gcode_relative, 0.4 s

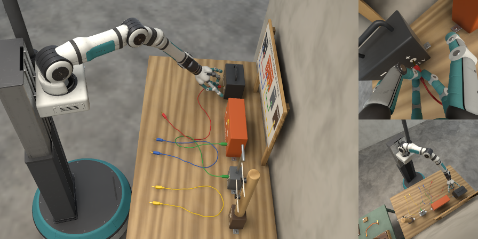R 841 160 70, 71 -21 -68, -65 19 -74, 4, tips 0 -3 137, 90 -29 145, 12 6 142, -12 6 142, -89 -29 145. Base. Camera 228 -1169 1600, 18 59 -79, 97 -24 5

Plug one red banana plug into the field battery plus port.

G91 G1 X9.2 Y-3.5 Z-0.2 A-0.1 B0.1 C0.5 S0.0
M100 (ring) 1.2 0.7 0.3
